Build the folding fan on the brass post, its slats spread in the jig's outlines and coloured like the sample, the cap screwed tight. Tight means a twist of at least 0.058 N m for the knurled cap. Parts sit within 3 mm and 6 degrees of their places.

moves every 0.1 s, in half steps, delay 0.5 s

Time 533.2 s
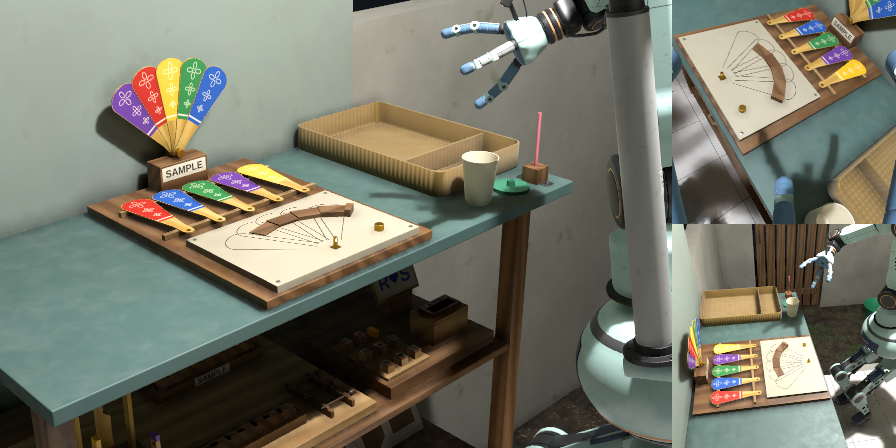C524 R557613676410544498510524597142t500418647i571541647m429541647e604547599

hold
B501501499
B504505496
B507511492
B511517488
B515522485
B518526482
B520529479
B522532477
B524534476
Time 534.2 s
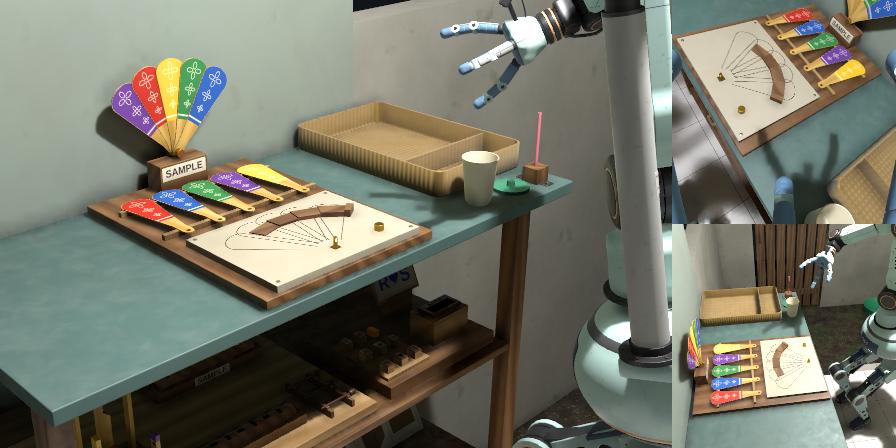C524 R556613676410544499511524596142t500418647i571541647m429541647e601547599

B524535475
B525536474
B525536475
B524535476
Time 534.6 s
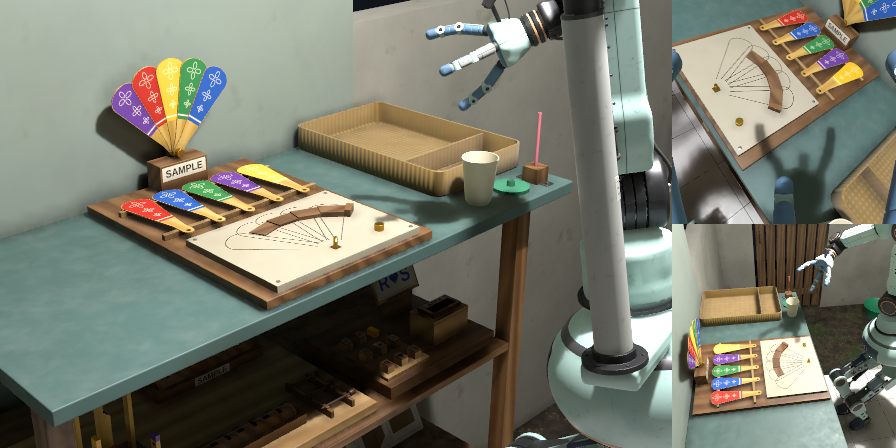C524 R548613674410544504516524596142t500418647i571541647m429541647e589547594

B522532477
B520529478
B518525481
B515522484
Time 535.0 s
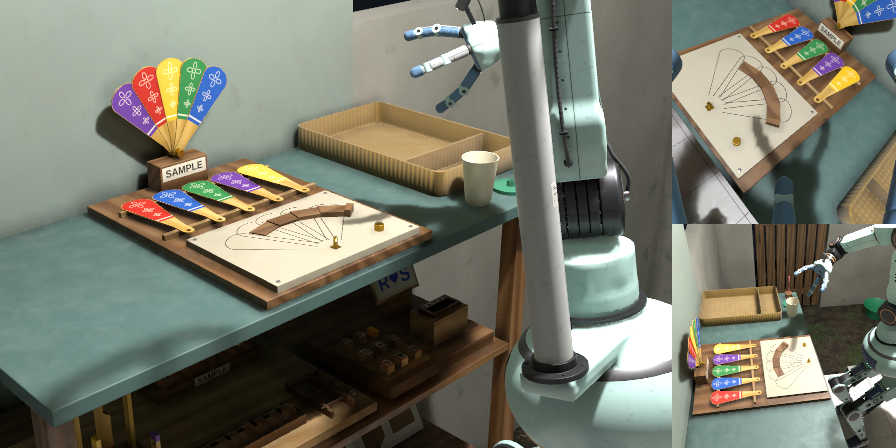C524 R535613671411544512524524594142t500418647i571541647m429541647e567547588

B512517488
B508512492
B504507495
hold
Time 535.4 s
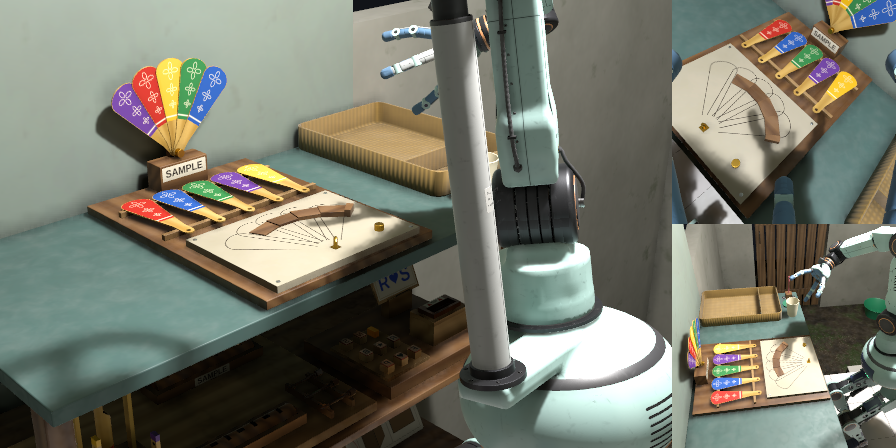C524 R525613670412544517530524592142t500418647i571541647m429541647e555547586

hold
hold
hold
hold
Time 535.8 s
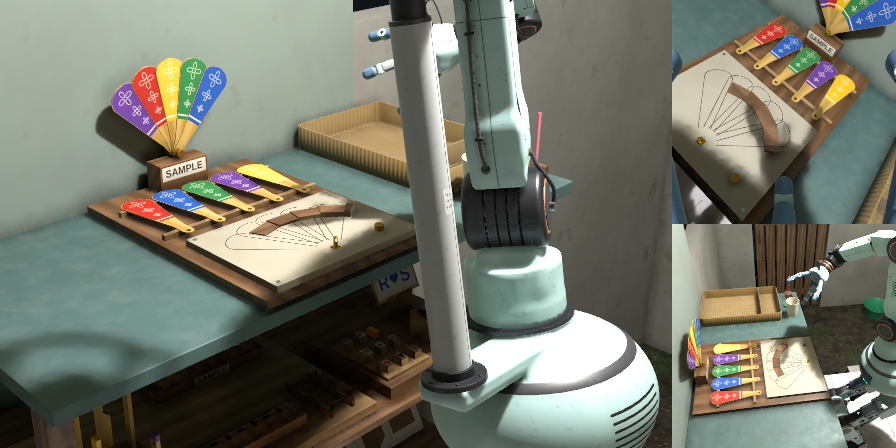C524 R519613670413544521533524591142t500418647i571541647m429541647e546547584

R487506511508488497500t500511500i491495500m509495500
R473512526515474495500t500512500i490494500m510494500
R460516538521464493500t500511500i491495500m509495500
R454518540525458492500t500507499i491495499m509495499
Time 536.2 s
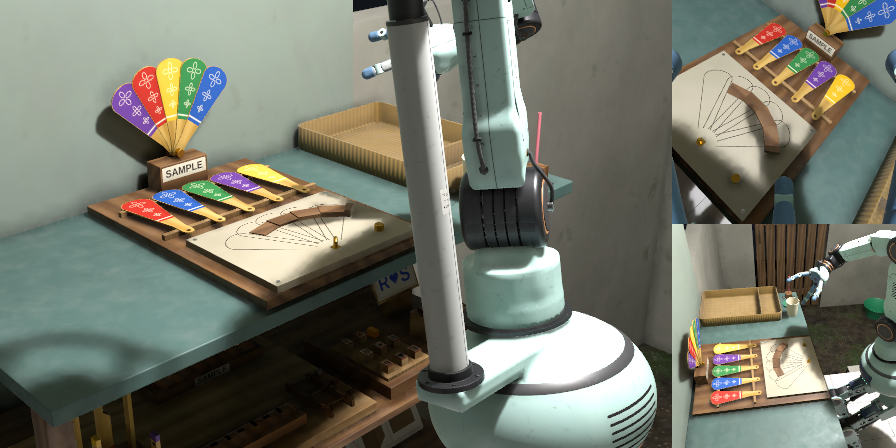C524 R519613670413544521534524591142t500418647i571541647m429541647e545547584

R452518541527456491500t500506500i491495500m509495500
R454518540525456494500t500505500i491495500m509495500
R452520539525456494500t500506500i490494500m510494500
R454522538527458491500t500507500i490494500m510494500
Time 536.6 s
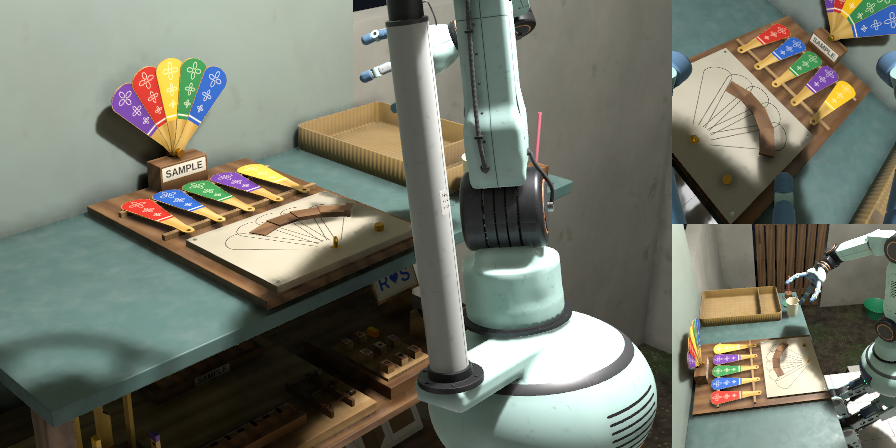C524 R515615673412545513523516596127t500429647i562536647m438536647e548548592

R454522538527458491500t500508500i490494500m510494500
R454522538527456493500t500508500i490494500m510494500
R453522537525456494500t500508500i490494500m510494500
R455524536527458491500t500508500i496498500m504498500
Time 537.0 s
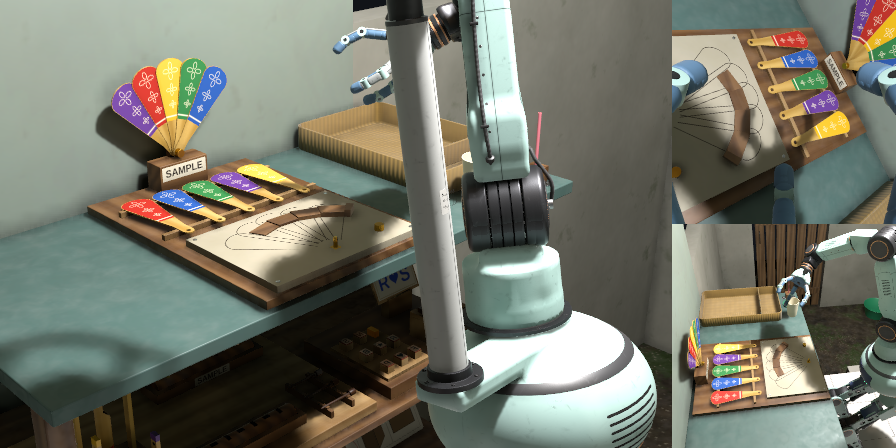C524 R505619681414550493490497599107t500436647i552530647m448530647e548553609

R454524534527458491500t500508500i495498500m505498500
R456526531525458492500t500511500i497498500m503498500
R456528531525458492500t500501499i496498499m504498499
R456528531527456493500t500504499i491495498m509495498
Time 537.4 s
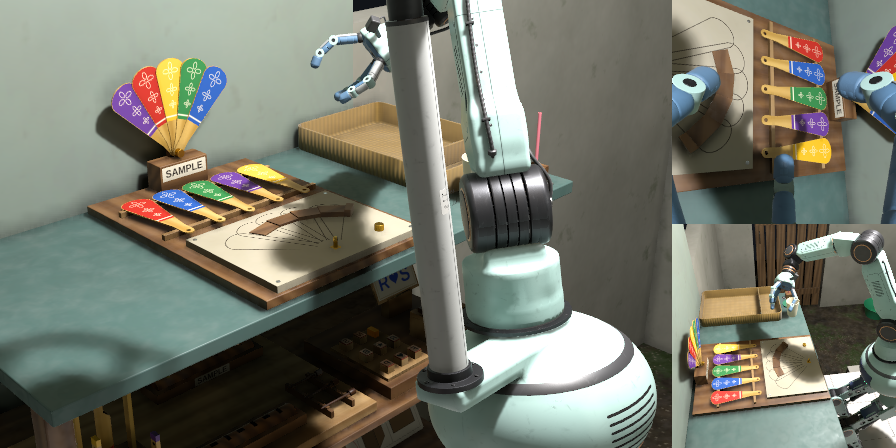C524 R496623688421557478461481590085t500444647i542524647m458524647e546559620

R457530529527456493500t500501500i498499500m502499500
R456532527527458491500t500506499i496497499m504497499
R458534525525458492500t500504501i504502501m496502501
R459536524525456494500
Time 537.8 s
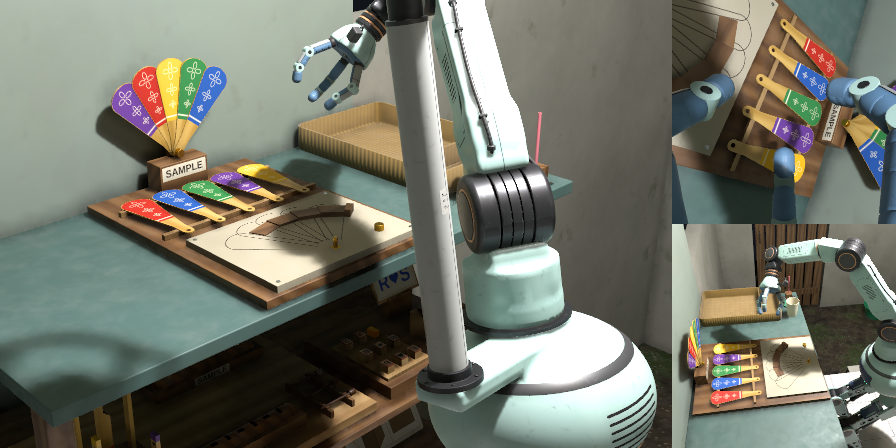C524 R487629695435568466433469568069t500455647i535521647m465521647e541568633

R461540521527456493500t500501501i503502501m497502501
R461542517527458491500
R463544514527458491500
R465546514527456491500
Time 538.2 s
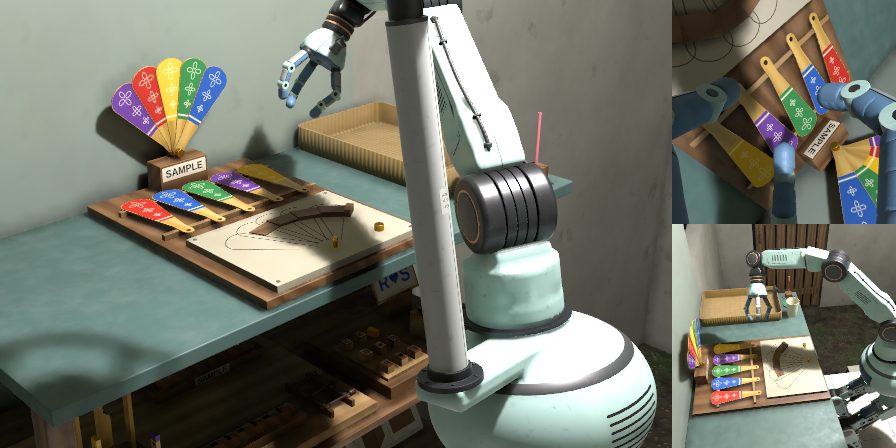C524 R478636702451579462414464535058t500458646i530518646m470518646e533580642

R465546514527456491500
R466546511525458492500
R466548511527456491500
R466550511527456493500
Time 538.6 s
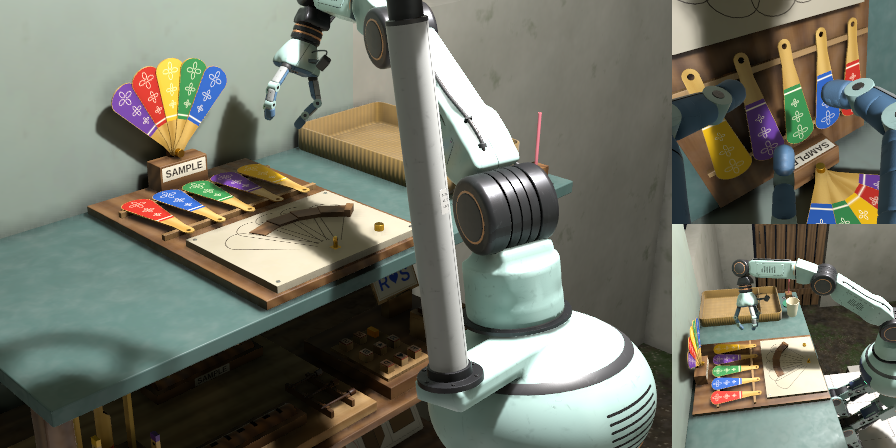C524 R470645706469588465406466498061t500461647i533519647m467519647e524594649

R467552509527456493500
R472552509527458491500
R479552507523464492500
R488550502519470494500
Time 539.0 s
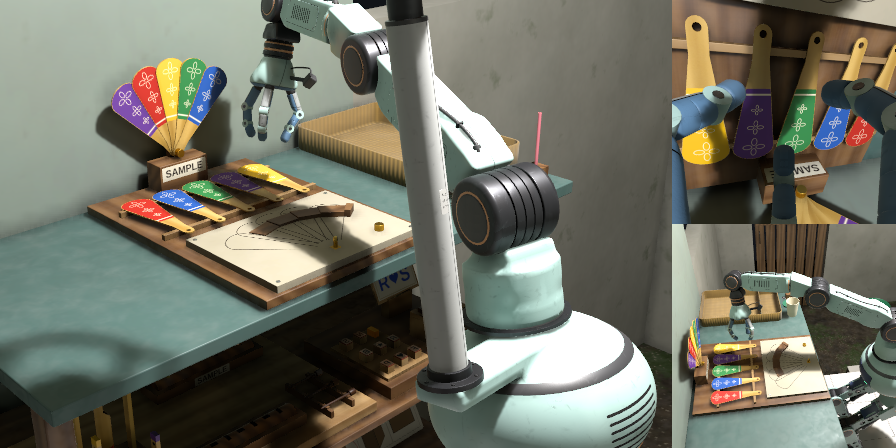C524 R463655709485596475411476462061t500461647i533519647m467519647e515604650

R496530499511480496500
R500508500
hold
hold
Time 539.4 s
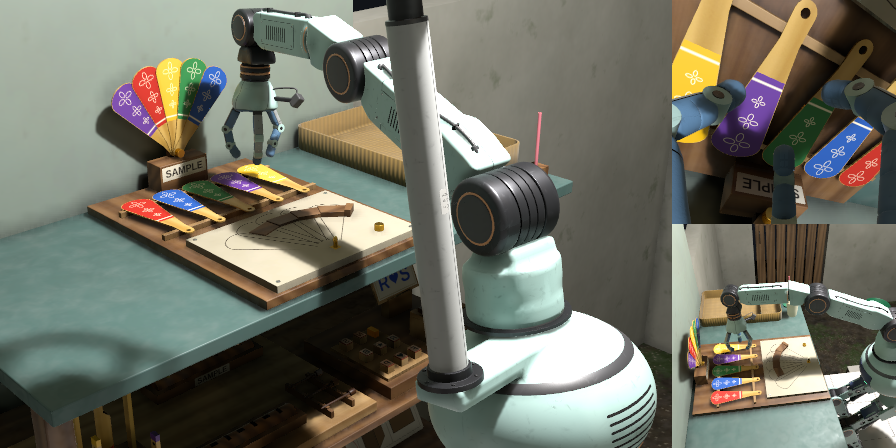C524 R456668712498600493430493429061t500461647i533519647m467519647e508605645

hold
R499518498501502502500
R499536498
R501542497
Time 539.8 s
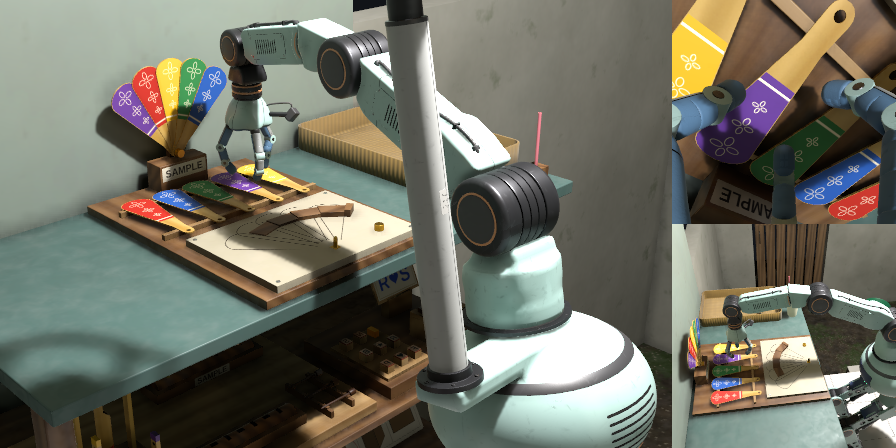C524 R455674712500600500439500421061t500461647i533519647m467519647e507603643

R501540497
R499530498
R499522498
R500512500
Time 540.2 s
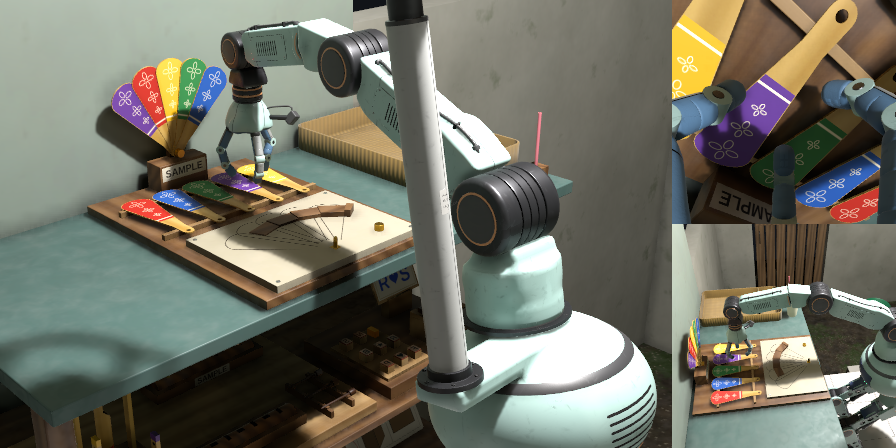C524 R455676712500600500438500421061t500461647i533519647m467519647e507602643

hold
hold
hold
hold
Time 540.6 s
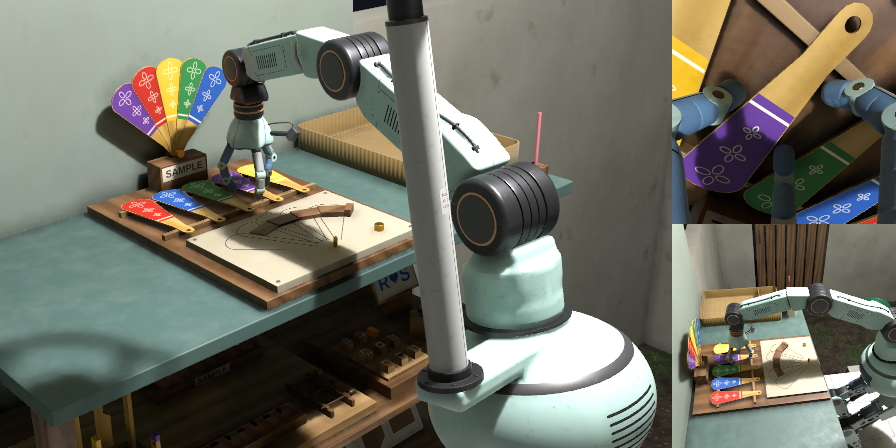C524 R455684712500600500438500421061t500461647i533519647m467519647e506604644

Rt500511500i495497500m505497500
hold
Rt500506500
Rt500500499i500499500m505497500
hold
Rt500502499i499499499m502498499
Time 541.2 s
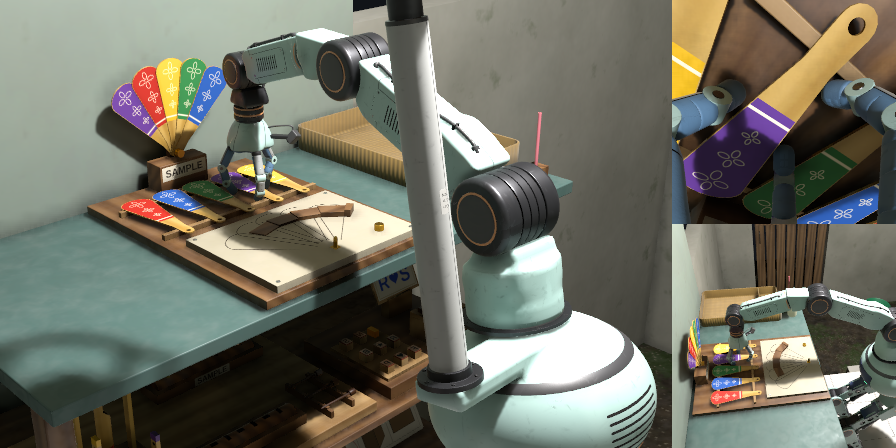C524 R455685712499600500438500421061t500461647i533519647m467519647e506604644

Rt500506499i495497499m503497499
hold
Rm503497499
Ri499497500
